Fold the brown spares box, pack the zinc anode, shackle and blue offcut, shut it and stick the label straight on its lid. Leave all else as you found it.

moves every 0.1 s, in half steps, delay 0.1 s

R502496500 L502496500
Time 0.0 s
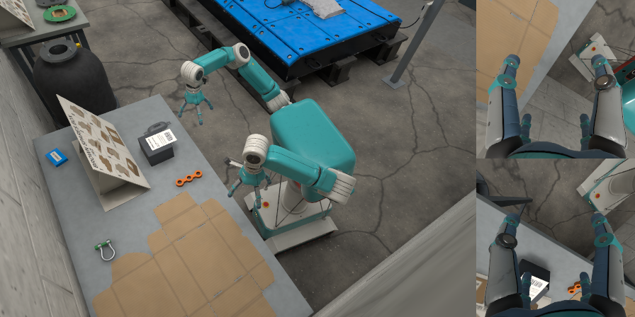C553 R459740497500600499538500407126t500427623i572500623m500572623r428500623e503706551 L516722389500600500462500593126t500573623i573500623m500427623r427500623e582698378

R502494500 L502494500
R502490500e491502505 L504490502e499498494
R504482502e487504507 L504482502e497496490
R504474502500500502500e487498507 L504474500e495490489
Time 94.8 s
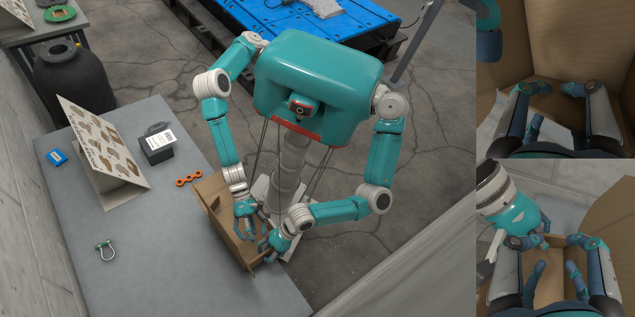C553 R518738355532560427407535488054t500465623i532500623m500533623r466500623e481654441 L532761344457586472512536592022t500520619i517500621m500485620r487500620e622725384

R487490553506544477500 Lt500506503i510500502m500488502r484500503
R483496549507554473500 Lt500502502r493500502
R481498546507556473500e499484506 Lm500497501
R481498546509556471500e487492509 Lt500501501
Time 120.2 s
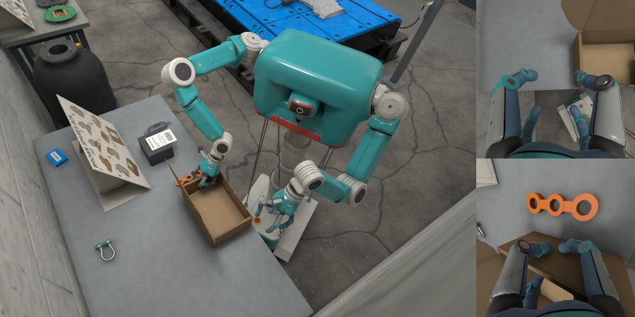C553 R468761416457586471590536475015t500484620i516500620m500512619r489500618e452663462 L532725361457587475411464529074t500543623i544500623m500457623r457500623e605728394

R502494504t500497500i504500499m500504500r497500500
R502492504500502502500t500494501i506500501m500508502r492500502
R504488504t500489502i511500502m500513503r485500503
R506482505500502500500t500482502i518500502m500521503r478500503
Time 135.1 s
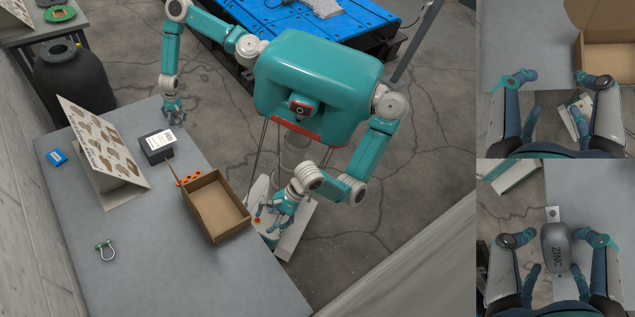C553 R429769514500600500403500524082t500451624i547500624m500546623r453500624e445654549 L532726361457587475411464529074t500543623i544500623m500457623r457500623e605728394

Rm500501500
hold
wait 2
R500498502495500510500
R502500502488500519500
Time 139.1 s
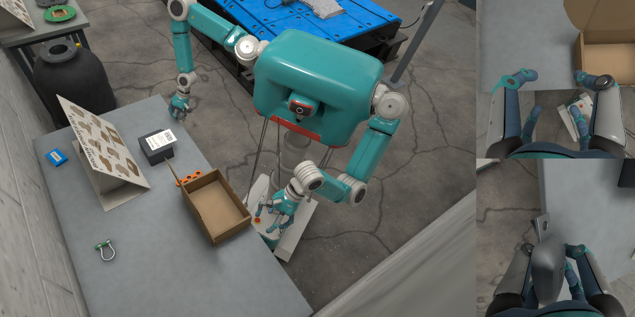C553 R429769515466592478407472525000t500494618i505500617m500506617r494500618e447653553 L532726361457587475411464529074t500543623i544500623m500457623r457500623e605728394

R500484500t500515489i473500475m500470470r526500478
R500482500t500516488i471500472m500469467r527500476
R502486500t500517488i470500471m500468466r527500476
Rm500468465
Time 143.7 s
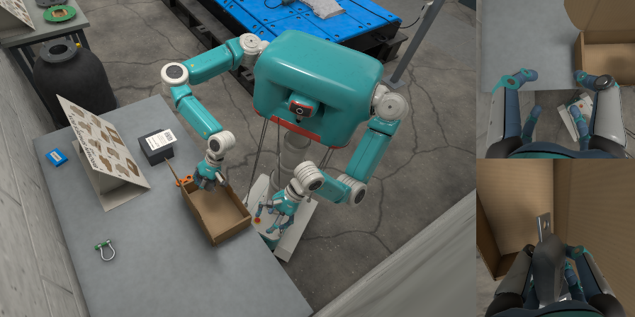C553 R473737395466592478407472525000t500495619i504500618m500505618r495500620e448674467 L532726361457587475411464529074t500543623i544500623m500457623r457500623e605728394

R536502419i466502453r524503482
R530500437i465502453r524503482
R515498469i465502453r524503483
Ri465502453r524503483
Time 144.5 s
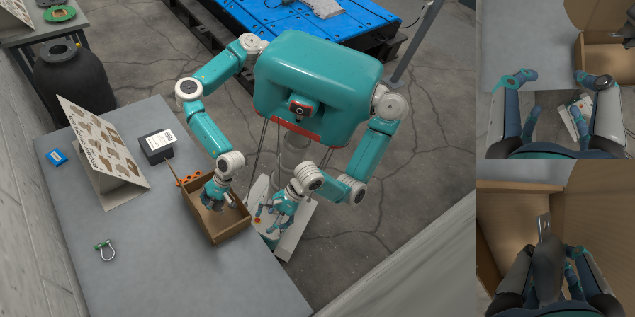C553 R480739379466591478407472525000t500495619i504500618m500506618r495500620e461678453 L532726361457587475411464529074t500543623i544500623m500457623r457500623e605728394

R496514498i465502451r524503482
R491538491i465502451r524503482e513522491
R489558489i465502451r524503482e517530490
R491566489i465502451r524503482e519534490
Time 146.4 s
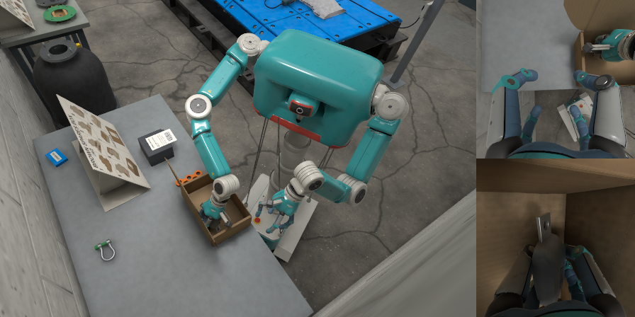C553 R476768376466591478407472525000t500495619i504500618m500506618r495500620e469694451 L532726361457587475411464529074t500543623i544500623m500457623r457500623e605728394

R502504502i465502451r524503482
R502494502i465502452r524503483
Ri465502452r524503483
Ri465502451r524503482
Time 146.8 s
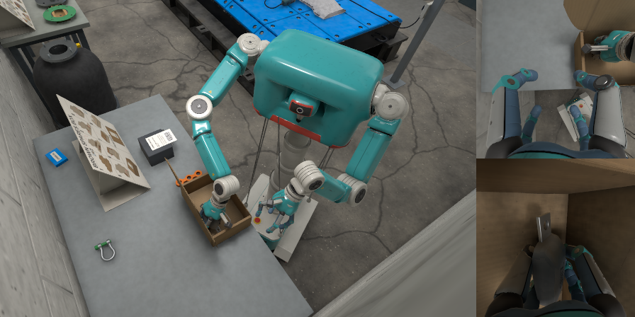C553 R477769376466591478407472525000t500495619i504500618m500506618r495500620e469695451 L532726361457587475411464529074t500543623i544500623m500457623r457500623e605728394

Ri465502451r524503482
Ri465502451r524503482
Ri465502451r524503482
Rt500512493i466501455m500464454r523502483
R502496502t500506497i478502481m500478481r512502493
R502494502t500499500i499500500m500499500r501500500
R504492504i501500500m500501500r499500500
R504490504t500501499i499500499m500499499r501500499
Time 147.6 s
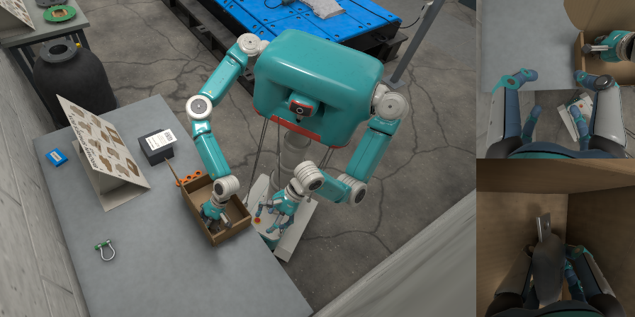C553 R477769376466591478407472525000t500494620i505500619m500507620r493500621e469694451 L532726361457587475411464529074t500543623i544500623m500457623r457500623e605728394

R504490504t500500499i499500499m500499499r500500499
R504490502t500501499r501500499
R504490502t500494500i507500501m500506500r493500500
R506490503t500493501i508500502m500507501r493500501
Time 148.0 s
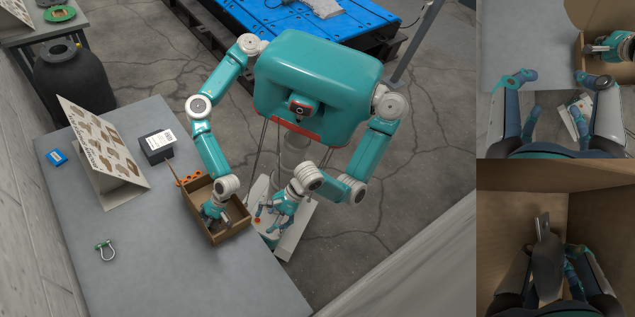C553 R477768377466591478407472525004t500492620i507500619m500509620r491500621e469694451 L532726361457587475411464529074t500543623i544500623m500457623r457500623e605728394

R504492504t500486502i516500503m500514502r486500501
R504492504t500489502m500511502r490500501
R504492504t500486502i515500502m500515502r486500501
R506492505t500489502i509500501m500511501
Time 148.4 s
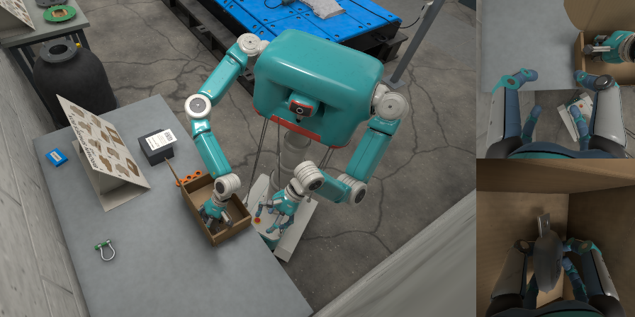C553 R478767377466591478407472525028t500480622i520500622m500521622r480500622e468694451 L532726361457587475411464529074t500543623i544500623m500457623r457500623e605728394

R504494504t500486501i510500500m500514500r487500500
R502496504t500489500i503500500m500512500r490500500
R502496504t500488500i502500500m500513500r489500500
R502496504t500488500i503500500m500514500r490500500
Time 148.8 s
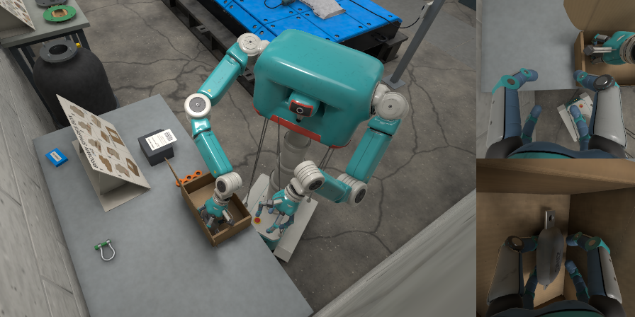C553 R479766378466591478407472525050t500468623i531500623m500532623r467500622e468693451 L532726361457587475411464529074t500543623i544500623m500457623r457500623e605728394

R502496504m500512500
R502498504t500502499i493500498m500496499r504500499
R502498504t500503500i495500499m500495500r504500500
R504496504t500512499i484500495m500483497r517500497
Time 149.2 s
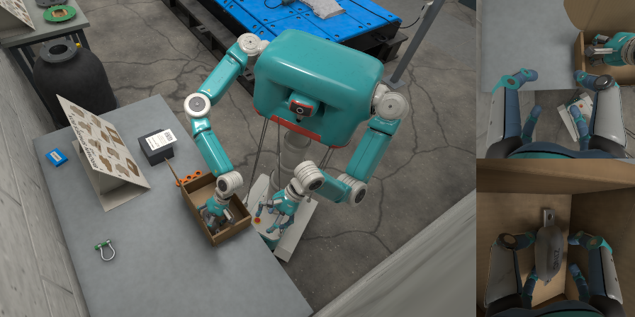C553 R479766378466591478407472525066t500460622i532500623m500539622r460500622e468693451 L532726361457587475411464529074t500543623i544500623m500457623r457500623e605728394

R506494505t500504500i496500499m500495499r506500499
Rt500499500i503500501m500503500r499500500
R506494505t500495500i505500501m500509501r493500501
R508494505t500498500i503500501m500506501r496500501
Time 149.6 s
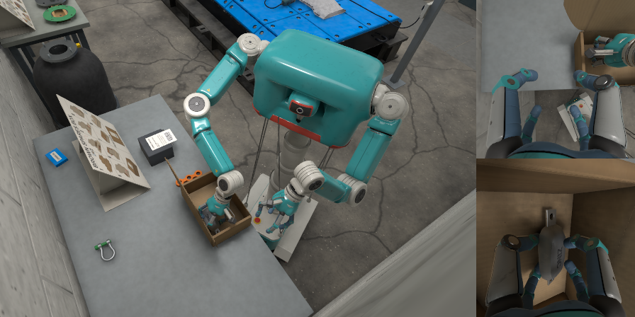C553 R480766379466591478407472525052t500465622i525500621m500530621r468500622e467693452 L532726361457587475411464529074t500543623i544500623m500457623r457500623e605728394

R506492505r498500500
R506492505t500499500i502500501m500503501r499500500
R506492505t500489500i512500501m500511501r489500500
R506494505i515500501m500508501
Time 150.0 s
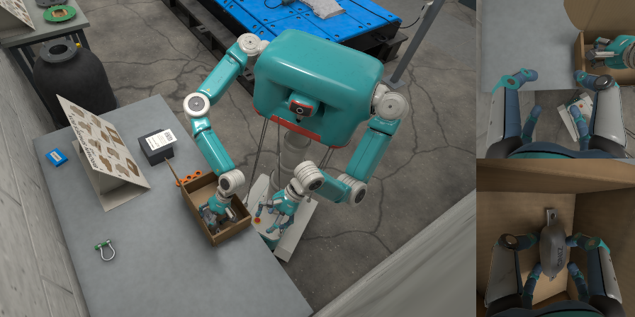C553 R481765380466591478407472525062t500461622i529500623m500537623r462500623e467693452 L532726361457587475411464529074t500543623i544500623m500457623r457500623e605728394

R506494505t500489500i515500500m500507500r489500500
R508494505t500493501i515500500m500508500r492500500
Rt500497501r495500500
Rm500506500r498500500
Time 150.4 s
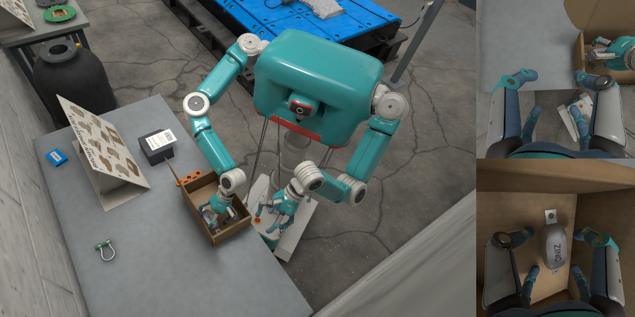C553 R482764380466591478407472525085t500449623i547500624m500547623r449500623e467692452 L532726361457587475411464529074t500543623i544500623m500457623r457500623e605728394

hold
hold
R502496502 L502496502
R502486500e503522512 L502486502e500488500
R502468500e508536523 L500468502e500472500
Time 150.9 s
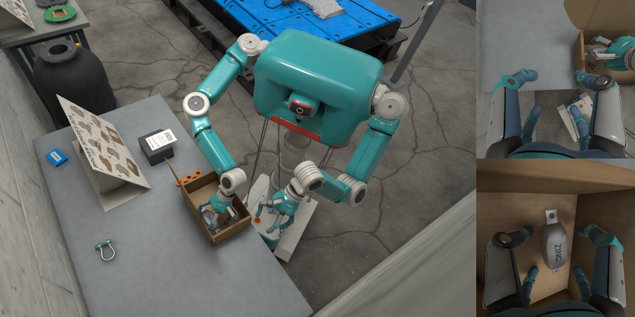C553 R483764380466591478407472525089t500449623i551500623m500551623r448500623e467694453 L532725361457587475411464529074t500543623i544500623m500457623r457500623e605727394

R502454502e514534525 L500454502e498460500
R500446500e520528524 L502448502e498456498
R500450500e524522520 L502450502e498456498
R500458502498500502500e530520519 L502456500e500460500
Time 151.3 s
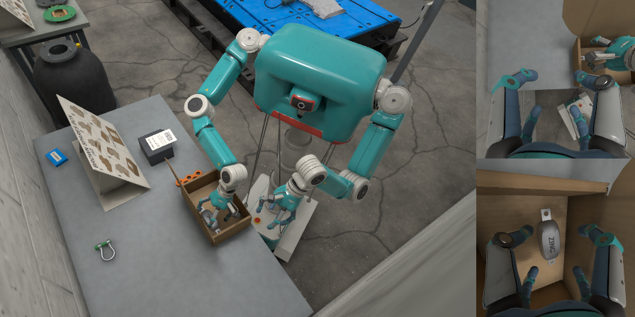C553 R483754380467592479407472525089t500449623i551500623m500551623r448500623e471700458 L532716361457587475411464529074t500543623i544500623m500457623r457500623e604718393

R502468502e538520518 L502470502e504466504
R502482500e541524514 L502484502e505480507
R500496500e525520508
hold
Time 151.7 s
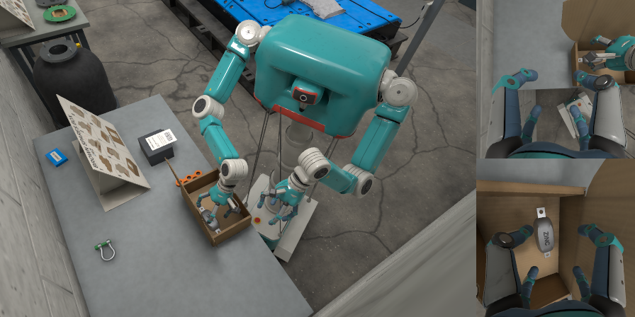C553 R483749380466592478407472525089t500449623i551500623m500551623r448500623e477703460 L532710361457587475411464529074t500543623i544500623m500457623r457500623e605713394

hold
hold
R509470507 L522512520
R517444512 L544528539
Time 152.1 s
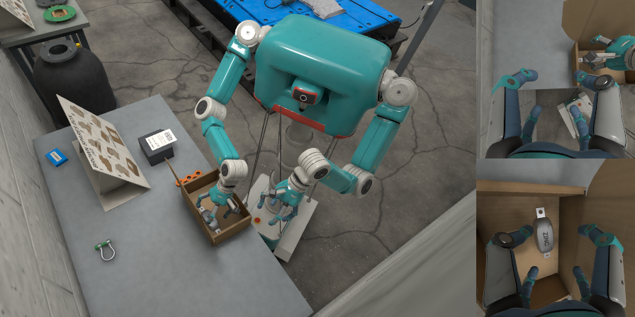C553 R482749380466591478407472525089t500449623i551500623m500551623r448500623e478705461 L532711361457587475411464529074t500543623i544500623m500457623r457500623e605713394

R518430518 L562538548
R518426526t500496500i504500500m500504500r497500500 L567542553
R510430545504500496500r496500500 L567544555e570546545
R500438562507502491500e468496521 L567544555e574540547
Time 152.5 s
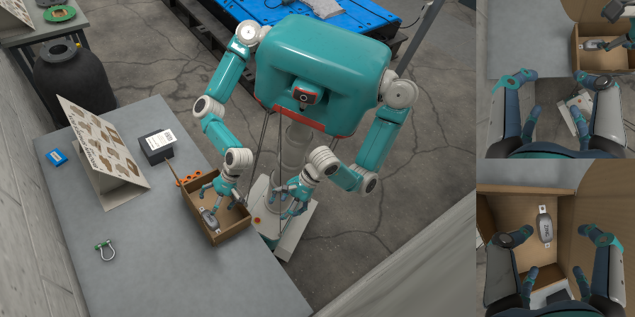C553 R486736384466591478407472525090t500448623i552500624m500552623r448500623e476703461 L544719370457587475411464529074t500543623i544500623m500457623r457500623e616723402

R490450579507502487500e447490533 L569544555e577538554
R485462591509502487500e429478543 L569544555e579532560
R483470593511502487500e427470549 L567544555e580526564
R483470595512502485500e430468553 L565544555e584518566
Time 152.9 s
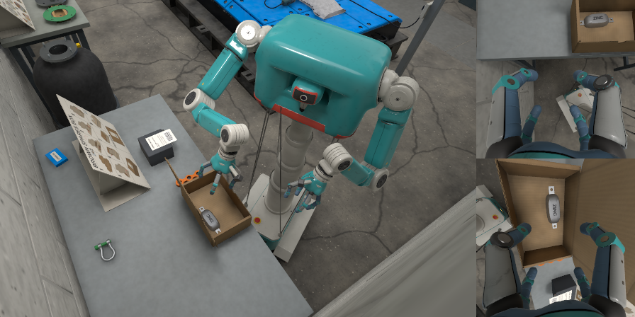C553 R485725400474595483406478525097t500445623i555500624m500555623r445500623e465700468 L559729382457587474411464529074t500543623i544500623m500457623r457500623e633732414

R483470595512502485500e434466560 L561540550
R481470593510502485500e435460564 L552532541
R481470593510504485500e435448568 L530518525
R481470593512504485500e436436574 L509504509
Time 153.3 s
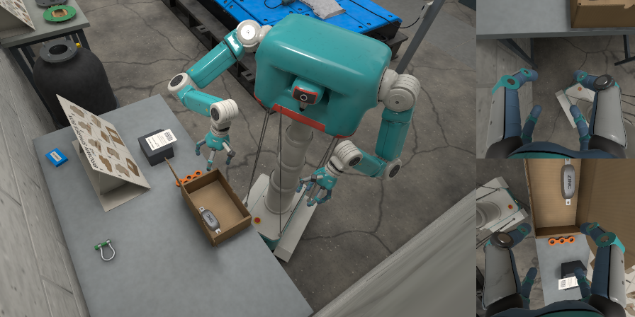C553 R481719420484598489404487524097t500445623i555500623m500555623r445500623e450693481 L572739392457586474411464529074t500543623i544500623m500457623r457500623e650734428

R481468593512502485500e442422579 L502498500
R483470591510502485500e449416587
R486472585510504485500e464424585
R487476571509502487500e479448574
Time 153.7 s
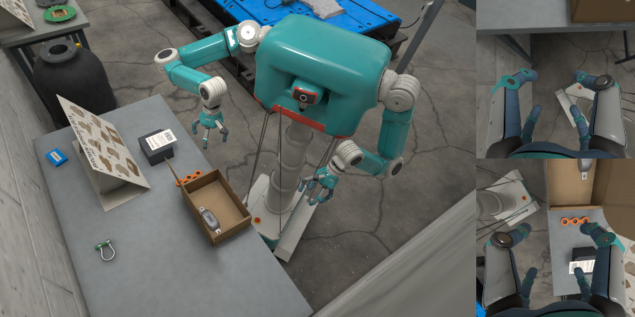C553 R477713441494600496403495525097t500445623i555500623m500555623r445500623e438677498 L573740393457587475411464529074t500543623i544500623m500457623r457500623e652734429

R492484541
hold
hold
L500498500
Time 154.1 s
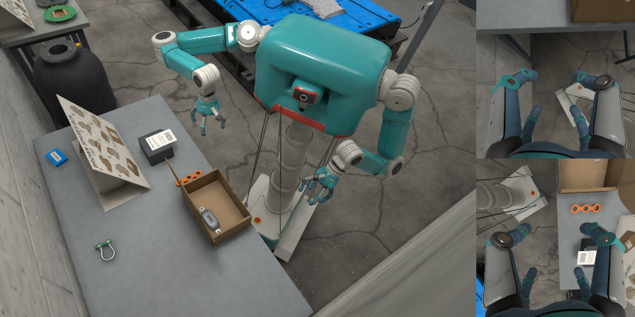C553 R476709451499600500403499526097t500445623i555500623m500555623r445500623e435669509 L573740394457587475411464529074t500543623i544500623m500457623r457500623e652734429

hold
hold
B501500502
B503500509
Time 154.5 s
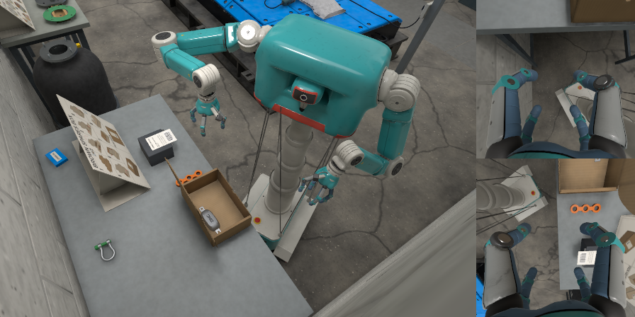C553 R476709450499600500403499526097t500445623i555500623m500555623r445500623e435670508 L573740393457587475411464529074t500543623i544500623m500457623r457500623e652734429

B506500521
B510501532
R502498498 B514501542
L502500498 B517502550
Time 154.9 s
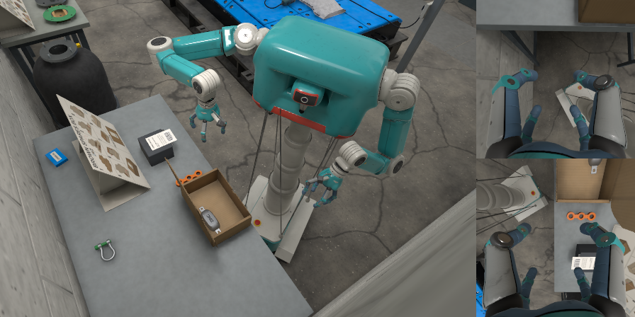C553 R477709439499600500402499518097t500445623i555500623m500555623r445500623e431670492 L579739390459587471409464522074t500543623i544500623m500457623r457500623e654734432

B519503557
B521504561
R500498500 B524506563
B525507564
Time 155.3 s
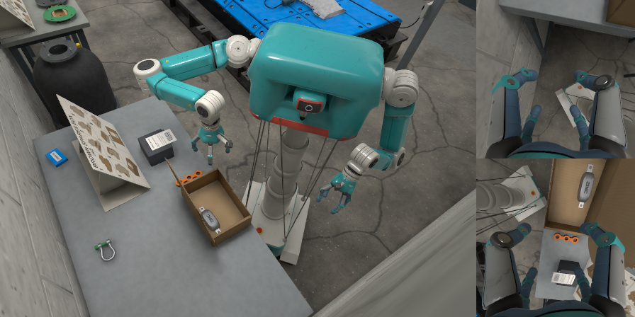C553 R482709415499600500400499500097t500445623i555500623m500555623r445500623e427670465 L591740385465587464407464505074t500543623i544500623m500457623r457500623e657734439

B526508562
B527510560
B528512558
B527514557
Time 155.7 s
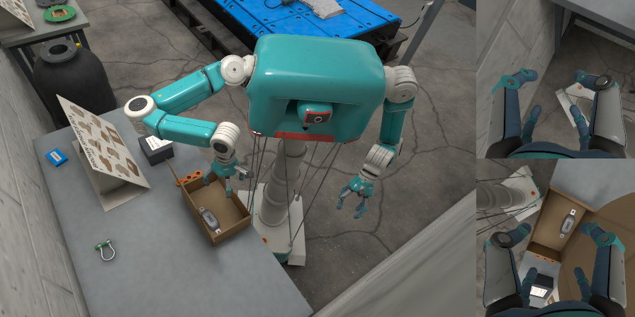C553 R495709383499600500403499476097t500445623i555500623m500555623r445500623e430670419 L608740381475587457408464482074t500543623i544500623m500457623r457500623e659734450

B526515556
B524516551
B522518545
B519520538
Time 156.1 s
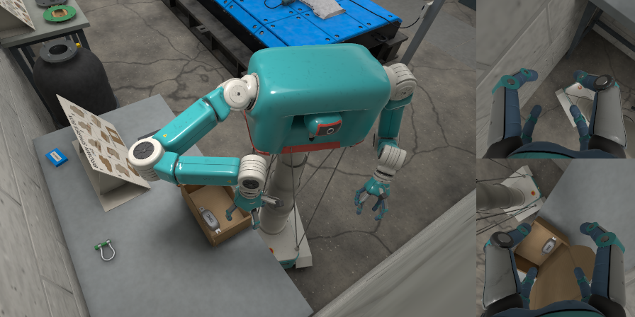C553 R514709357500600500411499455097t500445623i555500623m500555623r445500623e443670377 L624740380485587452414464462074t500543623i544500623m500457623r457500623e659734458

B516522529
B512523520
B509524511
B506526501
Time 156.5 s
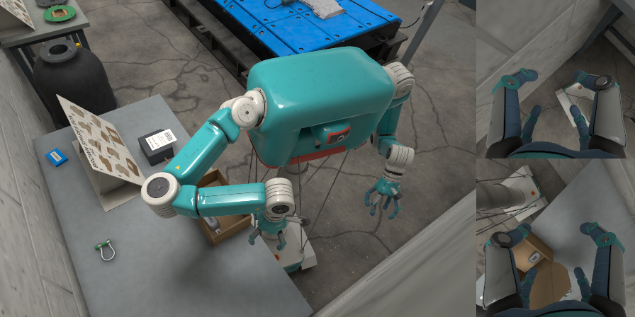C553 R529709341500600500419499442097t500445623i555500623m500555623r445500623e459670346 L635740381492587451421464450074t500543623i544500623m500457623r457500623e657734464

R500498502 B501527491
B496527489
B489526505
B481525530
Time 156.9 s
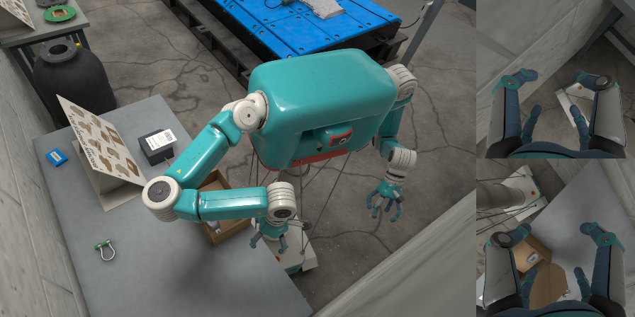C553 R527710342500600500417499444097t500445623i555500623m500555623r445500623e457670348 L634740378491587451420465452074t500543623i544500623m500457623r457500623e658734461

B474523557
R502496502 B468522575
L502496502 B463522586
R502498500 B459522595
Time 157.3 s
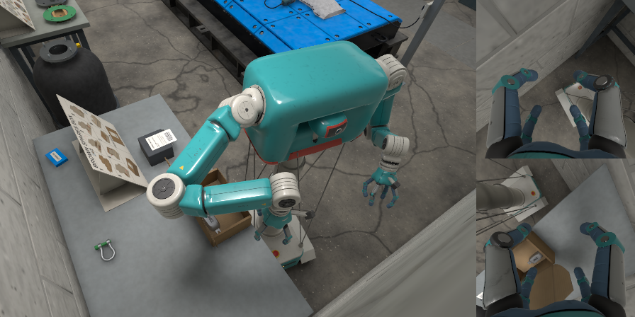C553 R532709348500600499423499437097t500445623i555500623m500555623r445500623e460670349 L635740394495587450425464445074t500543623i544500623m500457623r457500623e653734475

B457523600
L498498502 B456524601
B454525603
B456526601
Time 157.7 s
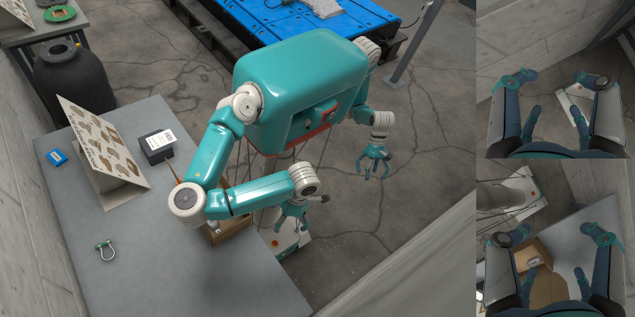C553 R545709357500600499437499422097t500445623i555500623m500555623r445500623e473670343 L636740424506587450438464430074t500543623i544500623m500457623r457500623e637734506

B461528596
B466529589
B472529581
B479530569
